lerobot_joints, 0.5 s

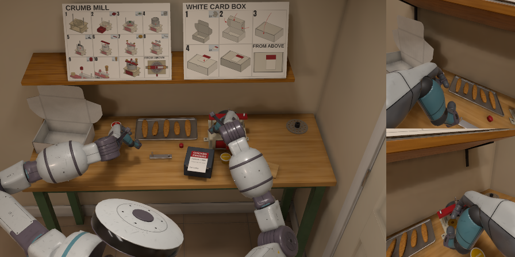R joints 98 21 -39 94 34 -78 79, 938 9 1004, 26 61 -75, 93 -36 3, 11, tips 25 35 133, 26 78 135, 9 56 79. L joints 115 73 -74 126 40 -73 129, 774 326 975, 58 -41 -70, -58 -82 1, 26, tips 24 -26 134, 25 -91 136, 9 -54 92. Torso joints 283. Base. Camera -400 -335 2303, 69 23 -69, 32 -95 1
{"right_j1.pos": 97.9, "right_j2.pos": 20.7, "right_j3.pos": -39.1, "right_j4.pos": 93.8, "right_j5.pos": 34.5, "right_j6.pos": -78.4, "right_j7.pos": 79.1, "right_grip.pos": 9, "right_thumb_x.pos": 24.6, "right_thumb_y.pos": 35.3, "right_thumb_z.pos": 133.1, "right_index_x.pos": 26.3, "right_index_y.pos": 77.6, "right_index_z.pos": 135.3, "right_middle_x.pos": 8.8, "right_middle_y.pos": 55.7, "right_middle_z.pos": 79.4, "left_j1.pos": 115.3, "left_j2.pos": 72.7, "left_j3.pos": -74.1, "left_j4.pos": 125.8, "left_j5.pos": 39.8, "left_j6.pos": -72.8, "left_j7.pos": 128.7, "left_grip.pos": 22, "left_thumb_x.pos": 23.9, "left_thumb_y.pos": -25.7, "left_thumb_z.pos": 133.7, "left_index_x.pos": 24.5, "left_index_y.pos": -91.0, "left_index_z.pos": 135.7, "left_middle_x.pos": 8.5, "left_middle_y.pos": -53.9, "left_middle_z.pos": 92.3, "t1.pos": 283.0, "forward.pos": 0.0, "left.pos": 0.0, "turn_left.pos": 0.0}

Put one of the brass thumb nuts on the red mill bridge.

{"right_j1.pos": 103.1, "right_j2.pos": 20.9, "right_j3.pos": -36.8, "right_j4.pos": 76.6, "right_j5.pos": 40.3, "right_j6.pos": -70.3, "right_j7.pos": 67.2, "right_grip.pos": 0, "right_thumb_x.pos": 25.0, "right_thumb_y.pos": 41.8, "right_thumb_z.pos": 130.8, "right_index_x.pos": 27.7, "right_index_y.pos": 69.9, "right_index_z.pos": 132.2, "right_middle_x.pos": 8.9, "right_middle_y.pos": 55.7, "right_middle_z.pos": 78.9, "left_j1.pos": 115.1, "left_j2.pos": 72.7, "left_j3.pos": -74.2, "left_j4.pos": 125.8, "left_j5.pos": 39.7, "left_j6.pos": -72.7, "left_j7.pos": 128.8, "left_grip.pos": 22, "left_thumb_x.pos": 24.0, "left_thumb_y.pos": -25.8, "left_thumb_z.pos": 133.7, "left_index_x.pos": 24.3, "left_index_y.pos": -91.0, "left_index_z.pos": 135.6, "left_middle_x.pos": 8.6, "left_middle_y.pos": -53.9, "left_middle_z.pos": 92.2, "t1.pos": 283.9, "forward.pos": 0.0, "left.pos": 0.0, "turn_left.pos": 0.0}
